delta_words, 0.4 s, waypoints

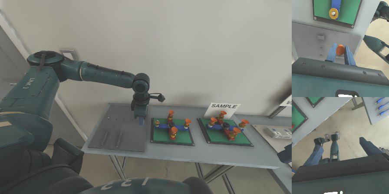R 380 248 70, 0 100 0, 91 0 -42, 110. L -19 385 314, -1 100 0, -10 0 -99, 23. Base. Camera 507, 0 61 80, 100 0 0

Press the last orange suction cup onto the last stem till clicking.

R right 0 tipaway 0 L right 77 down 9 away 28 tipaway 0 close 3 B500500500
